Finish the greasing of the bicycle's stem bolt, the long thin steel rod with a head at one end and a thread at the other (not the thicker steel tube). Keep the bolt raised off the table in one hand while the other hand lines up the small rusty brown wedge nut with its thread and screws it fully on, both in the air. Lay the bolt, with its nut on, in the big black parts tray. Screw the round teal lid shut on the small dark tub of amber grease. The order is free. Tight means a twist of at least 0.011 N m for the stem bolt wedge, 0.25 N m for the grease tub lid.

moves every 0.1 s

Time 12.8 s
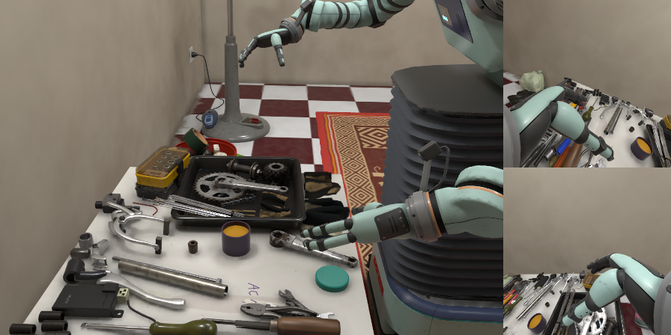C527 R507570525482556419403502523081t513490603i518589604m503590605e593553605 L531594389452551571581495559081t513510603i518411604m503411605e640548365

R501501500 L501501500
R501503500e500506498 L501503500
R501506500e501515496 L501506500e497499496
R500507500e501517495 L500506500e496498494
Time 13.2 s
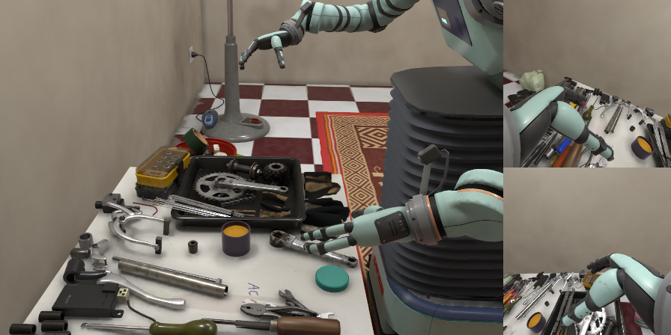C527 R507571525482556419403502523081t513490603i518589604m503590605e593556604 L531596389452551571581495559081t513510603i518411604m503411605e640548364

R500502500e501512496 Le497498496
hold
hold
hold
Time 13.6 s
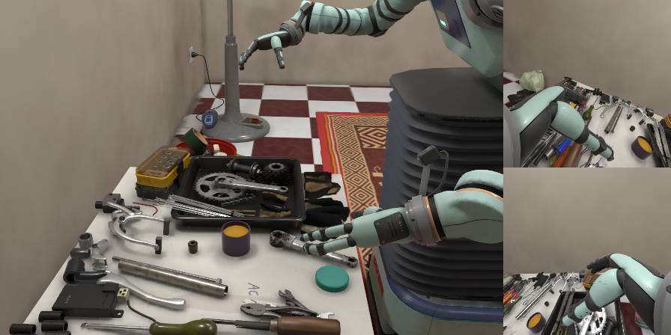C527 R507571525482556419403502523081t513490603i518589604m503590605e594559603 L531596390451551571581495559081t513510603i518411604m503411605e639547363

hold
Lm500501500
Li498500500m500513500
Li497500500m500540488
Li496500500m501547471
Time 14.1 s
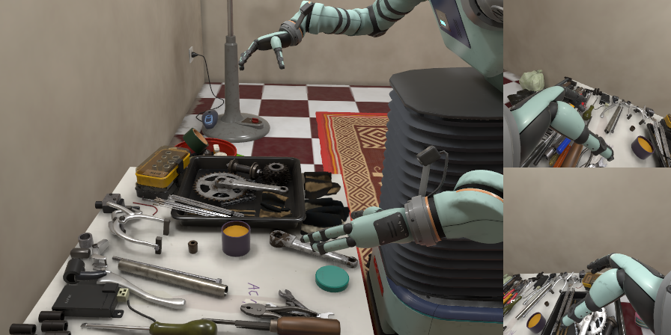C527 R507571525482556419403502523081t513490603i518589604m503590605e594559603 L531596390452551571581495559074t513510603i516411604m503438601e639547363

Li497500500m502536460
Lm502516468
Li499500500
hold
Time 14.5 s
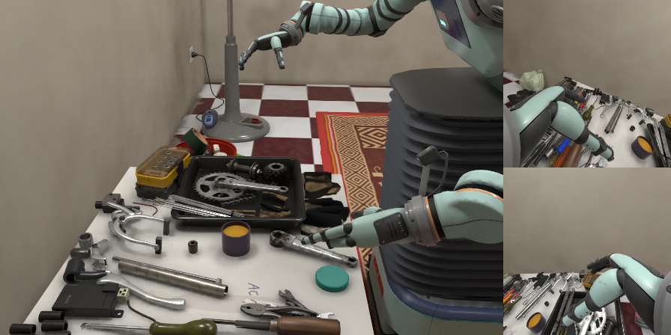C527 R507571525482556419403502523081t513490603i518589604m503590605e594559603 L531596390452551571581495559061t513510603i513411604m505463563e639547363

hold
L496502504498498499500t500495501i500505501
L490504509496495496500t500491500i500510499
L482506514494492493500t500488495i500511495
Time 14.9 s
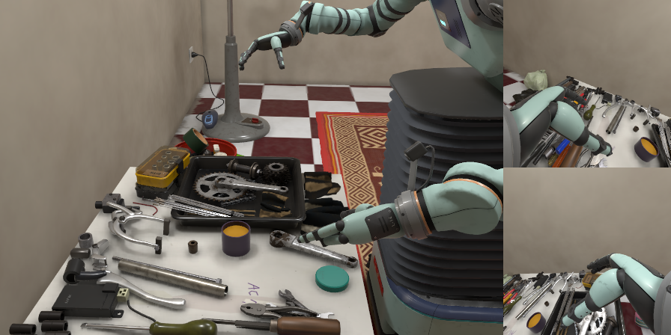C527 R507571525482556419403502523081t513490603i518589604m503590605e594559603 L528597392450556567578494563050t513504604i513419604m505463563e641558371

L476509518492489491500t500487489i500512488
L472511521491487491500t500489494i499507497
L470513523491487491500t500489499i500510498m500500498
L466516526492488490500t500499497i500501496m499500500e452538542
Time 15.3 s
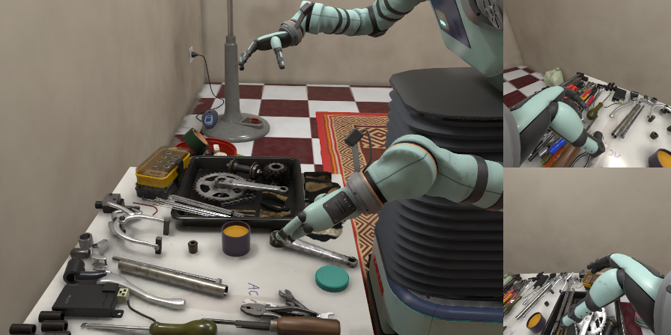C527 R507571525482556419403502523081t513490603i518589604m503590605e594559603 L515603401448570550563492577030t513490598i513431598m505463562e628583395

L463519528492490491500t500497498i501504498m500500499e447527525
L461522529493491492500t500490496i501509498m500500498e447519519
L461524529493491493500t500502497i500498498m500500501e448514517
L462524529494492494500t500499500i500502498m500501500e448508515
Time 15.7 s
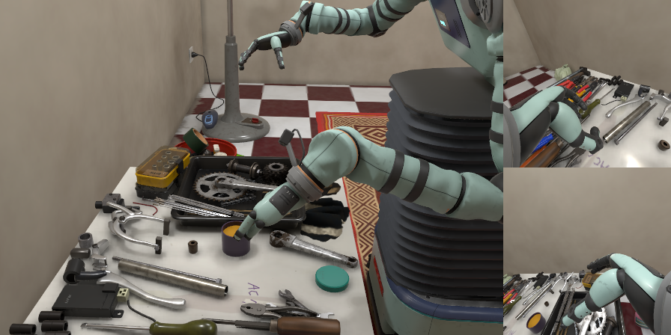C527 R507571525482556419403502523081t513490603i518589604m503590605e594559603 L497613413451580535551494586025t513487594i513435594m505463561e605592404

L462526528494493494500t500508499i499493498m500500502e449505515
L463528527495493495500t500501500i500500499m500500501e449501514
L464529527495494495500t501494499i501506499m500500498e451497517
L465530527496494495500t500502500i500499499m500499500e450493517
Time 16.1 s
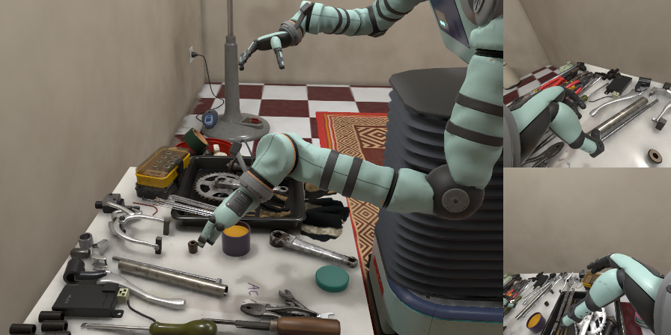C527 R507571525482556419403502523081t513490603i518589604m503590605e594559603 L480625424455586524541497591025t513487593i514436593m505464561e583593410

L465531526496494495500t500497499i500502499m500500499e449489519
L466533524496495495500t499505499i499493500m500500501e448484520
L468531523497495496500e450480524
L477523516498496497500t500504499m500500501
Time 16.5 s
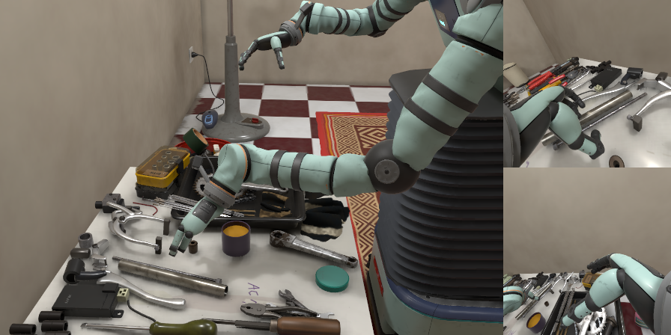C527 R507571525482556419403502523081t513490603i518589604m503590605e594559603 L465638434458590514533500594031t513490593i513430593m505463562e560586419

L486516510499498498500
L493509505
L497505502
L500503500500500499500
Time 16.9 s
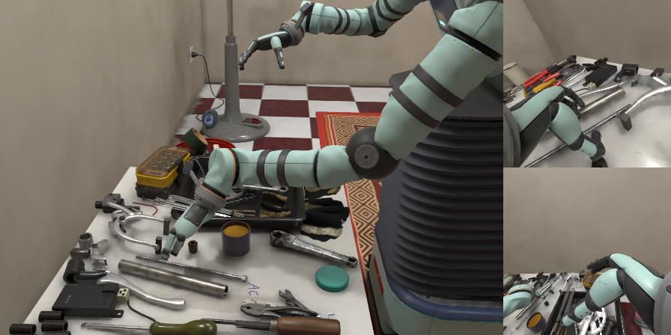C527 R507571525482556419403502523081t513490603i518589604m503590605e594559603 L461642436460591513532500595033t513492592i513429593m505463562e553582424

hold
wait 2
L500500500
L501501500500500499500t500495499i501506499
L503502499499499497500t501489499i501511499
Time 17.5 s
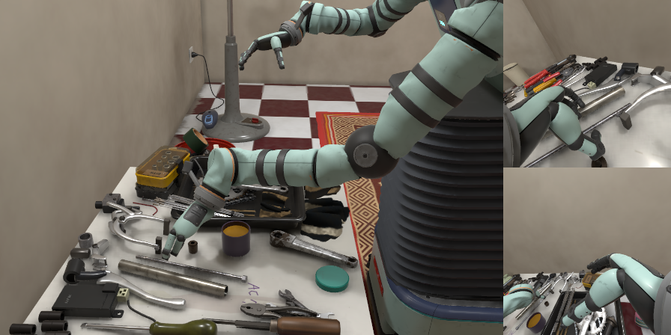C527 R507571525482556419403502523081t513490603i518589604m503590605e594559603 L462642436461591513532500595029t513490592i513432592m505463562e553582425

L506502497498499494500t501489499i501511499
L508503496497500491500t501491499i501510499
L510505496496500489500t501493499
L511506495496499488500t500498500i500501500
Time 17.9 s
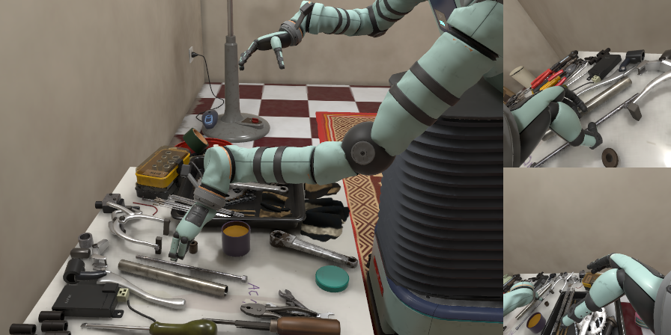C527 R507571525482556419403502523081t513490603i518589604m503590605e594559603 L466644434475596508531500595012t514478591i514443591m505463562e552581426

L511506495496499487500t499504499i500502499m500500499
L510505495496499488500t499504500i500502500m500500501
L508507496496499490500t500498500m500500501
L505509498497500493500t501497500
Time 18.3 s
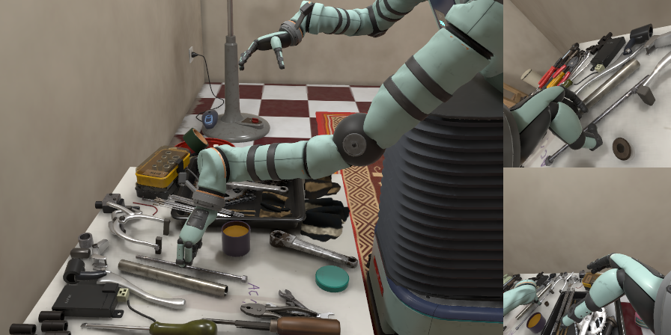C527 R507571525482556419403502523081t513490603i518589604m503590605e594559603 L470647433491600503530500595013t514480591i514445591m505463563e548579429

L504511499499500496500t501496500
L502513499t500500499i500502500m500500499
L501512499t500498499i501504499m500500497
L500509499t500501500i500501500m500500499
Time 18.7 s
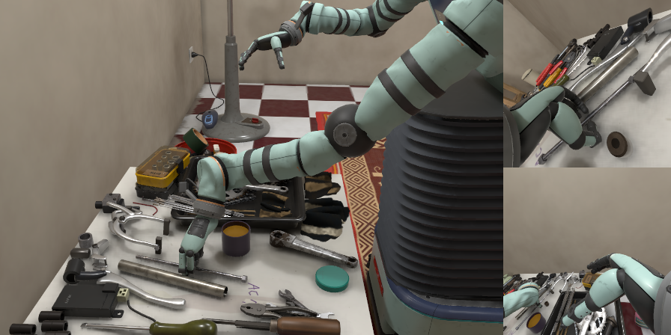C527 R507571525482556419403502523081t513490603i518589604m503590605e594559603 L471652432493600502530500595009t514477590i515447591m505463561e545575432

L501507500500500500500t500497499i500502499
L501504500t500499501i499498501m500500502
L501503499t500499500i499497501m500500501
hold
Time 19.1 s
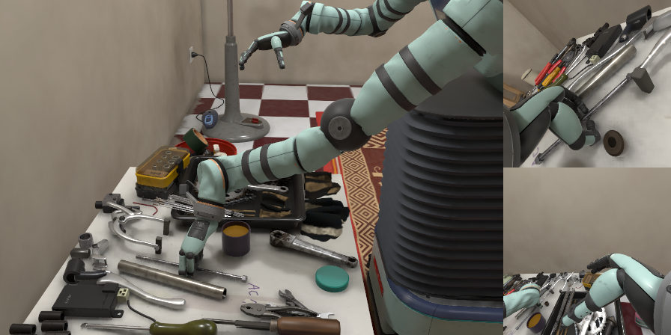C527 R507571525482555419403502523081t513490603i518589604m503590605e594559603 L471653433493600502530500595008t514476589i515447590m505464562e543573433

Lt500500501
Li499496502
hold
Lt501496501i500503501
hold
Li500504501
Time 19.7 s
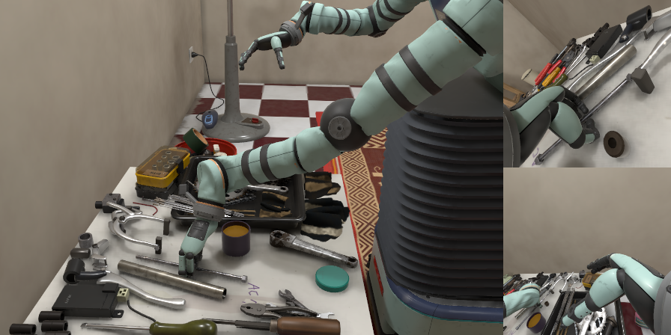C527 R507571525482555419403502523081t513490603i518589604m503590605e594559603 L470653432493600502530500595004t515472590i515449591m505464562e543573433

Lt500498501i500504501
Li500504501
Lt500501501i500504501
Lt500504501i500504501
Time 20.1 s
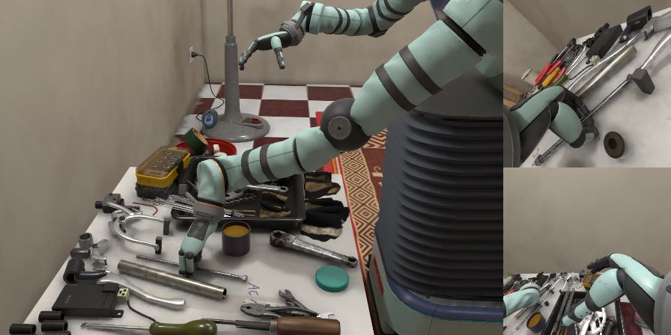C527 R507571525482555419403502523081t513490603i518589604m503590605e594559603 L470653432493600502530500595001t515471590i515453591m505464562e543573433

Lt500501500i500501500
L502503500t500497499i500501499m500500498
Lm500500497
Lt500496499i500502499
Lm500500497
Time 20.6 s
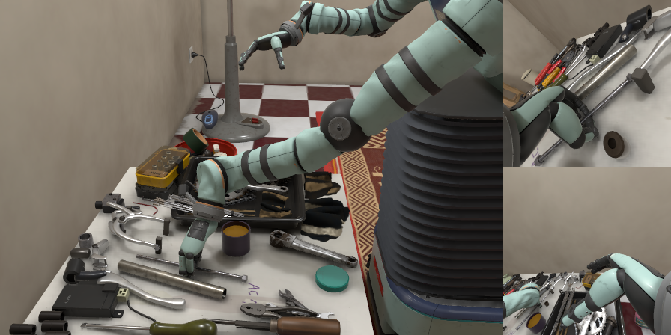C527 R507571525482555419403502523081t513490603i518589604m503590605e594559603 L470653432493600502530500595000t515470589i516453590m505464559e543573433

Lm500500497
hold
Lm500500497
Rm500499500
Ri498500500m500487500
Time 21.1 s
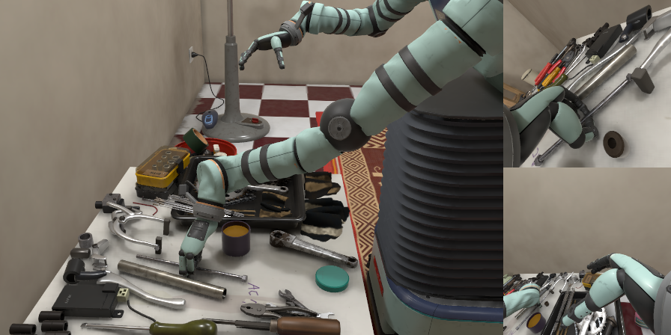C527 R507571525482555419403502523081t513490603i518589604m503589605e594559603 L470653432493600502530500595000t515470589i516453590m505463555e543573433

Ri497500500m500460488
Ri496500500m501453471 Lm500499499
Ri497500500m502464460
Rm502484468
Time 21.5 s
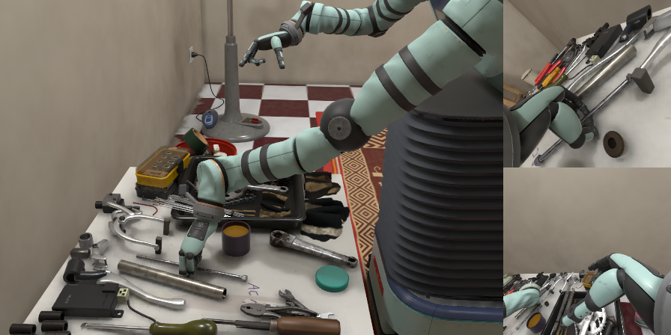C527 R507571525482555419403502523062t513490603i514589604m505539572e594559603 L470653432493600502530500595000t515470589i516453590m505463554e543573433

Ri499500500
hold
hold
Re495490505 Lt501495499i501505499
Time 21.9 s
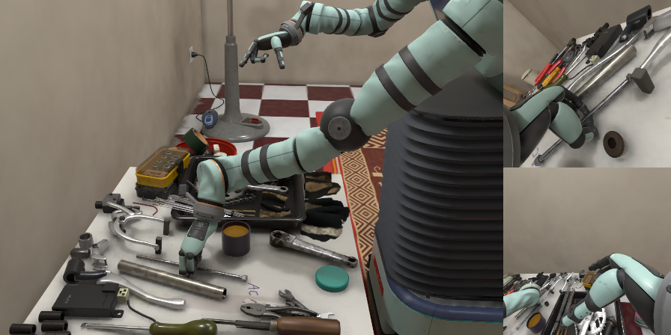C527 R507571525482555419403502523061t513490603i513589604m505537563e594559603 L470653432493600502530500595000t515470589i516453590m505462554e543573433

Re490472514 Lt501493497i501507497
Re486461517 Lt501493497m500500499
Re485460515 Lt501492497i501507497
Re485463511
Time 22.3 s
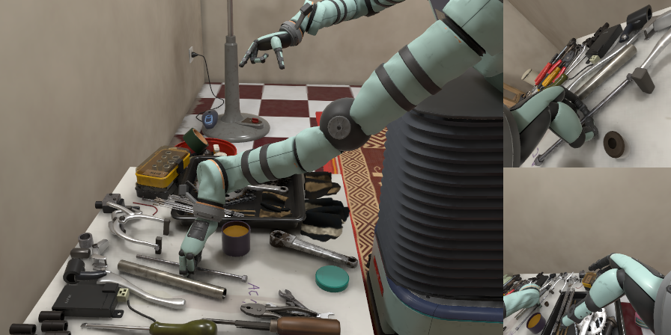C527 R507571525482555419403502523061t513490603i513589604m505537563e589545609 L470653432493600502530500595000t515469589i516454590m505462554e542573433

Re485466508 Lm500500499
Rt500501500i500499500e486469505 Le498497501
R500501498t500507501i500493501e490482502 L501501499
R500501496500500500500t500510499i500489497e494496499 L502499499
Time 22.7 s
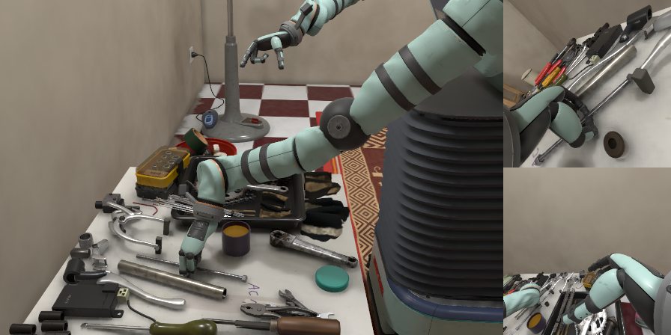C527 R507571525482555419403502523055t513493604i513584605m505537563e584534611 L471653432493600502530500595000t515469590i516454591m505462553e542573433

R500502494t500513494i500486490e496506498 L502496500
R501503491499500501500t500513488i500487487e495511496 L501493500
R500504487t500510488i500490490 L500489499
R499505485499501501500t500510491i500491495 L500485498
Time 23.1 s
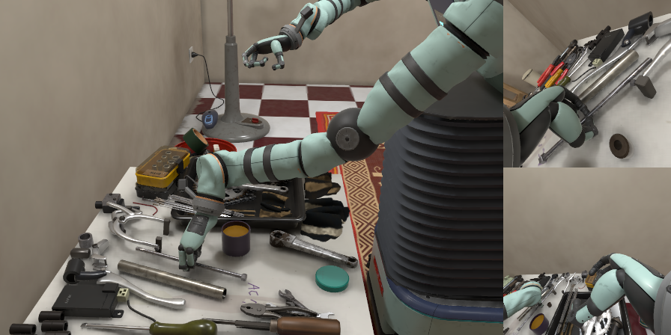C527 R507573520481554418403501523031t513509593i513567592m505537563e582538610 L470649432493600502530500595000t515469590i516454591m505462553e546577431

R499506482498501501500t500500499i500500499 L501481499
R499507480497501501500t499498500i500499500 L502476500501501501500
R499507480497501501500t500503499i500498500 L507472504504503505500
R499507479497502501500t500505498i500497499 L512469509507504508500e531519488
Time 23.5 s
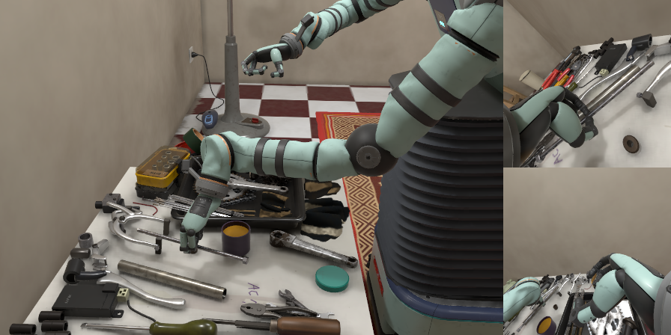C527 R506575512479550416403501525027t513511591i513565592m505537563e579549605 L472638434488599507533497594000t515469590i516454591m505463553e554583428

R499507479496502502500t501508498i501494499m500500498 L515469512510505510500e531517484
R499507480496502502500t500503499i500499500m500499500 L517471513511507512500e531515483
R499508480496502502500i500498500 L516476513511507512500e530513484
R499507479495502502500t500497500i500501500m500500501 L515479512512507512500
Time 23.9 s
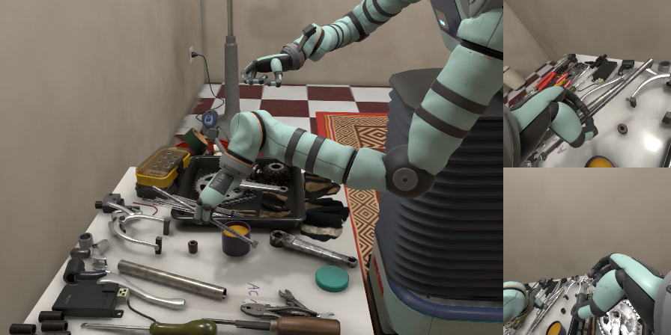C527 R505578502475544414404500527020t513516590i514562591m505536562e579562597 L478625440472593524543489590000t515469590i516454591m505463553e568590421

R499507480495502502500t500498500i500499500 L514482511513507513500
R499507480495502502500t501500500i500501500 L513484510512507513500
R499508480494503502500t500502500e503523477 L512486510512507512500
R499507480494503503500 L511488510512507512500
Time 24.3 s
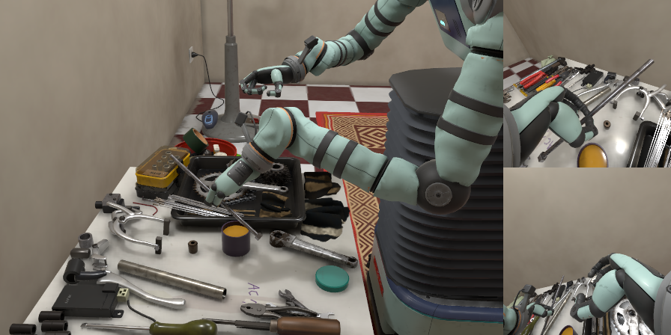C527 R504581494471536411405500531021t513516590i514562591m505537563e580573587 L483617445459580543555484582000t514469590i516454591m505463553e579593413

R500507480494502503500 L511489509512507513500
R500508481494503503500 L512489509512508513500
R499507481494503503500 L511490508512508513500e516498475
R499507481494503502500 L511492508513507513500e515497476
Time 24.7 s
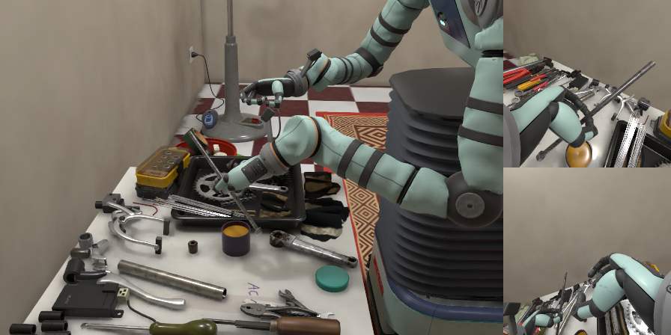C527 R504583485466526410406499535021t513516590i514562591m505537563e584583576 L488612450450562561567483572000t514469590i516454591m505463553e588593404

R499507482494503502500 L510493508513507512500
R499507483494503503500 L510494509512507512500
R499506483493503503500 L510495508512507513500
R500507483493503503500 L510496508512507513500
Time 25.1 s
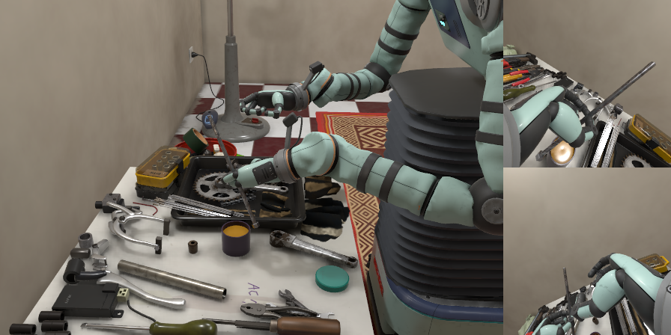C527 R503585477462516409408499539021t513516590i514562591m505537563e590590563 L492608454448540575577485562000t514469590i516454591m505463553e595591398

R500507483494502503500 L509496508512508513500
R499506484494502503500 L509497508512508513500
R499505486494503502500e512506470 L509498508513507513500i502508495
R500505487494503502500e512504471 L509498508513507513500
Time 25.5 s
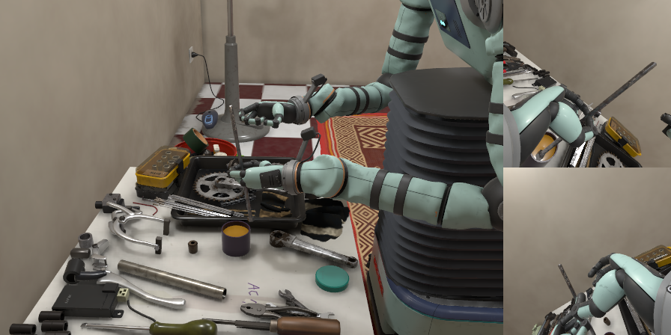C527 R503587470458506410409500542021t513516590i514562591m505537563e597594549 L495606458451515586586491550000t514469590i517454591m505463553e601592399

R500505489495502502500e512503473 L508498508512507513500
R500503492497502502500 L507499508512507512500
R500503494498501501500 L506500507510505509500
R500502496498501501500 L505499505507504507500
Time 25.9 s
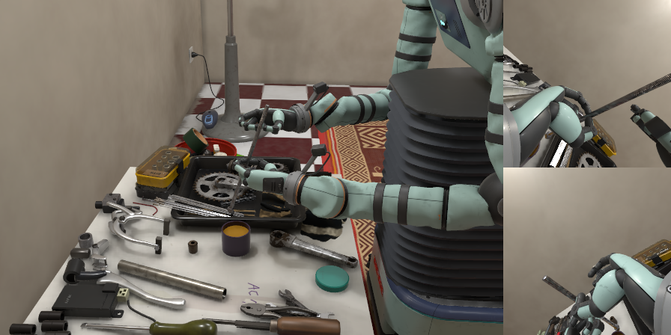C527 R502589467456501410410500544021t513516590i514562591m505537563e601595539 L498604462458494591591498542000t513469589i519455591m505463553e604593405

R501501498
R501501499500500500500 L502500501501501502500
Lt504493497
hold
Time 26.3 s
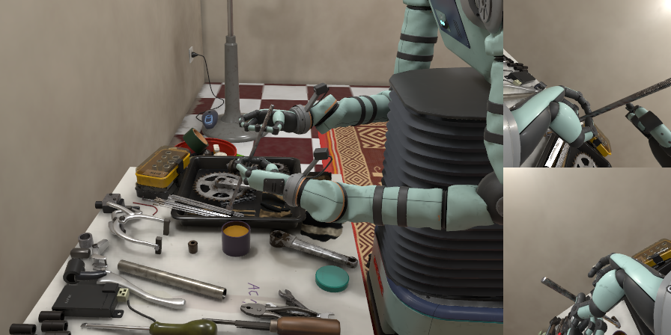C527 R502589466456500410410500544021t513516590i514562591m505537563e602595537 L499604462460492591592500540000t514469590i519455591m505463553e603593406

hold
L500500500
hold
hold
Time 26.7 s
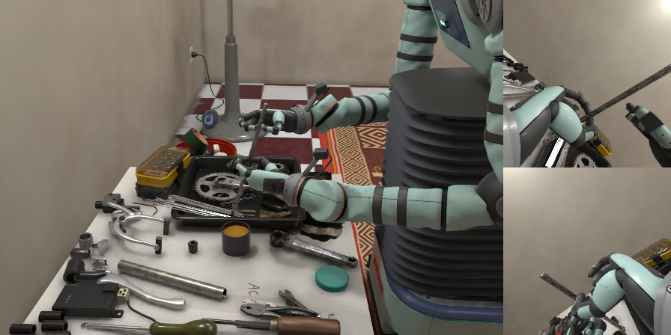C527 R502589466456500410410500544021t513516590i514562591m505537563e602595537 L499604462460492591592500540000t515469590i519455591m505463553e603593406

hold
hold
hold
R500500499t500503500i500497500 L501501500500500499500
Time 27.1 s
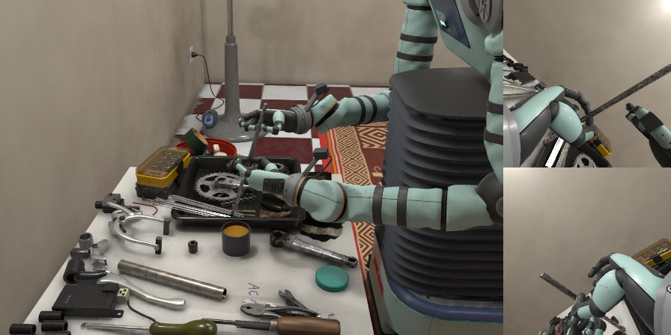C527 R502589466456500410410500544021t513516590i514562591m505537563e602595537 L499604462460492591592500540000t515469590i519455591m505463553e603593406

R500499498t500502500i500498500m500500499 L501501500500500498500
R499499497m499500500 L501500500501500497500
R498498495t500501500i500498500m500500499 L501500500501500497500
R497497494t501505499i501495499m500500498 L500500500500500496500
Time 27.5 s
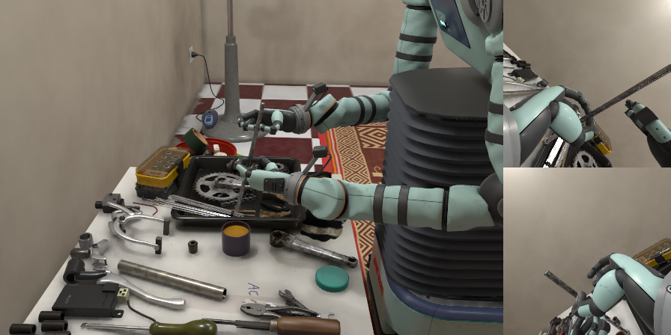C527 R501588464456500410410500544017t513519590i514560591m505537562e601595536 L499604462460493591592495540000t515469590i519455591m505463553e603593405

R497496493t501500500i500499500m501500500 L500501500500500494500
R498496493m500500501 L501500500501500494500
R498497494t500498501 L501500501501500494500t504493496i499508495
R498497495 L501501501501500494500
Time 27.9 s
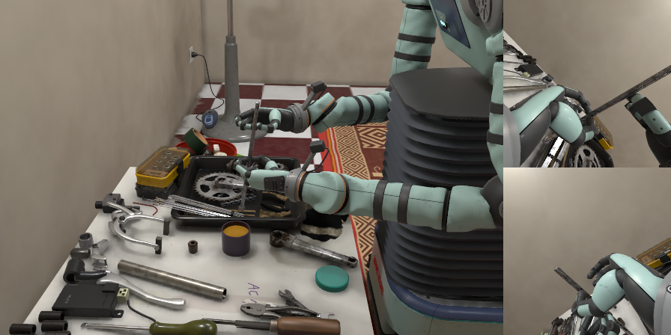C527 R500586462456500410410500544016t514519590i514559591m505537562e599594534 L499604462459495591591486540000t516469590i520455591m505463553e603592401

R498498495 L501500500501500494500
R498499495 L501500500501500494500
R498500496 L501500500501500494500
R499500497 L500500500500500495500
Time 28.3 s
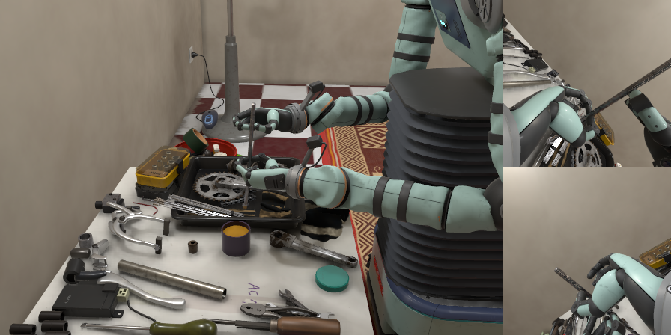C527 R499585459456500410410500544017t514519591i514559591m505537562e598594532 L499604462459497591589477540000t517469589i521455591m505463553e602591398

R500501497 L500500501500500496500
R500501498
R500501499e495499503 L501500500500500499500
Re495500504 L501500500500500499500
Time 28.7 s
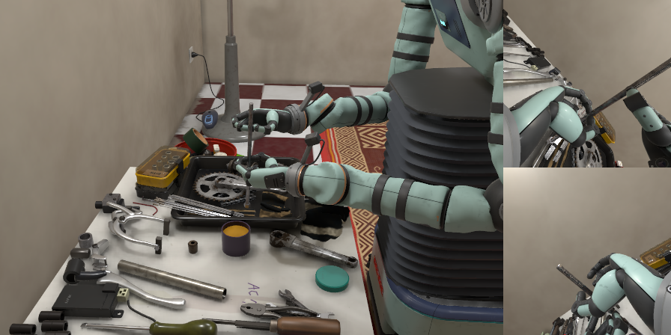C527 R499586459456500410410500544017t514519591i514559591m505537562e597594531 L499604462458499591588474540000t517469589i521455591m505463553e601591396

hold
R500500500
L500500500
hold
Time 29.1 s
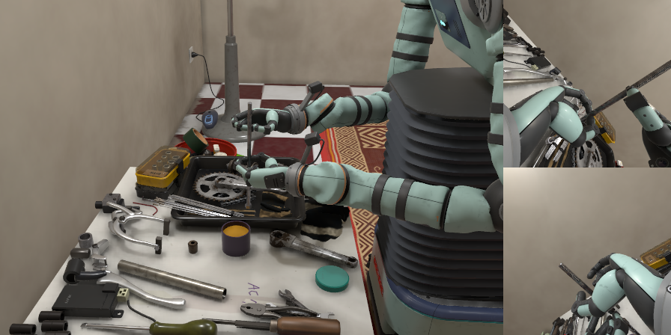C527 R499585458456500410410500544017t514519591i514559591m505537562e596594532 L499604462458499591588474540000t517469589i521455591m505463553e601591396

hold
hold
hold
R501501500
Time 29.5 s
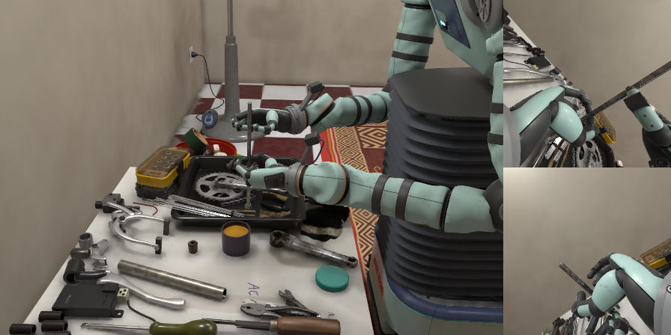C527 R499585458456500410410500544017t514519591i514559591m505537562e596594532 L499604462458499591588474540000t517469589i521455591m505463553e601591396

hold
R501501501
hold
hold
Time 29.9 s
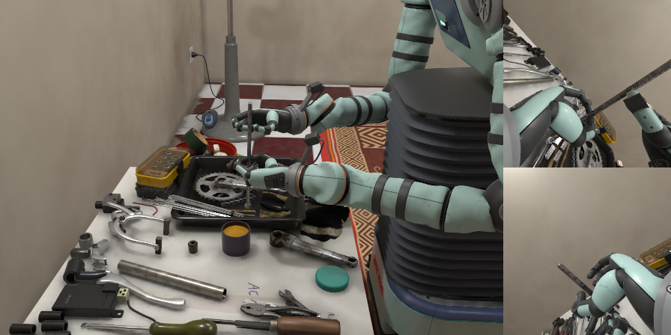C527 R499586459456500410410500544017t514519591i514559591m505537562e597594532 L499604462458499591588474540000t517469589i521455591m505463553e601591396

hold
R501500499t500502500
Rt500503499i500498500m500500499
R501499498t500502500m500500501
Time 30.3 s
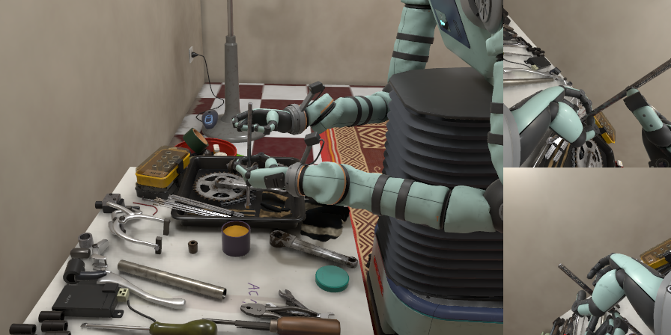C527 R499586458456500410410500544014t514521590i514558591m505537562e597594531 L499604462458499591588474540000t517469589i521455591m505463553e601591396

R501499498t500501500i500499500m500499500
R501499498t500503499i500497499m500500499
Rt500501500i500500501m500500499
R501500499t500501500i500498500
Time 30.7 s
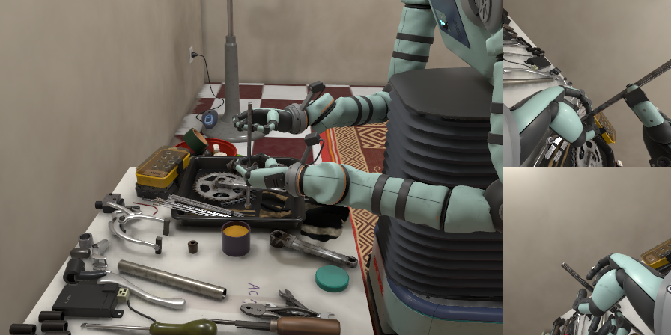C527 R499585457456500410410500544012t514523590i514557591m505536562e596594531 L499604462458499591588474540000t517469589i521455591m505463553e601591396

Ri500499501m500500501
Rt500501500i500498500
Ri500499500
Rt500502500i500497500
